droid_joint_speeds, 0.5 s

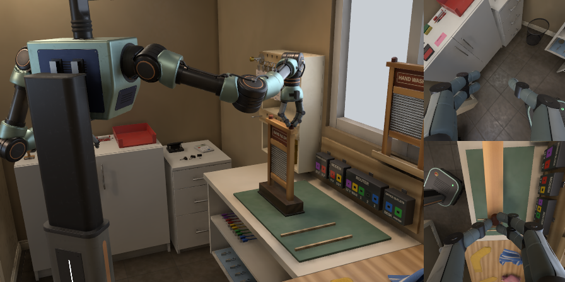R joints 19 68 79 65 -104 39, 436 -621 388, 1 0 -100, 64 -77 1, 6, tips 0 -12 144, 12 12 146, -12 10 145. L joints -24 16 132 0 -72 84, 418 307 242, 60 14 -79, -19 -93 -31, 49, tips 0 33 145, 12 -33 146, -12 -33 146. Torso joints 930. Base. Camera -1094 -870 803, 89 34 -30, 34 -94 -3

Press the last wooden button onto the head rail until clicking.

[0.00, 0.02, 0.01, 0.02, 0.00, 0.01, 0.96, 0.000, 0.002, -0.001, 0.000, 0.000, 0.000, 0.000, 0.000, -0.001, 0.00, 0.01, 0.00, 0.00, 0.00, 0.01, 0.61, 0.000, 0.000, 0.000, 0.000, 0.000, 0.000, 0.000, 0.000, 0.000, 0.000, 0.000, 0.000, 0.000]
